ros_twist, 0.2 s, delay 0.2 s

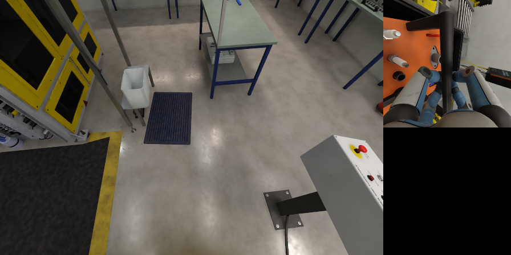R 699 235 469, 79 9 -60, 51 -65 57, 0, tips 0 -10 154, 10 0 152, 0 9 155, -10 0 155. Base. Camera -645 1182 985, -52 5 -85, 11 99 -1

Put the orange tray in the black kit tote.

twist: {linear: {x: -0.002, y: 0.000, z: -0.186}, angular: {x: 0.00, y: 0.00, z: 0.00}}
gripper: {position: 0.000}
thumb: {thumb_x: 0.000, thumb_y: 0.000, thumb_z: 0.000}
index: {index_x: 0.000, index_y: 0.000, index_z: 0.000}
middle: {middle_x: 0.000, middle_y: 0.000, middle_z: 0.000}
ring: {ring_x: 0.000, ring_y: 0.000, ring_z: 0.000}
cmd_vel: {linear: {x: 0.000, y: 0.000}, angular: {z: 0.00}}
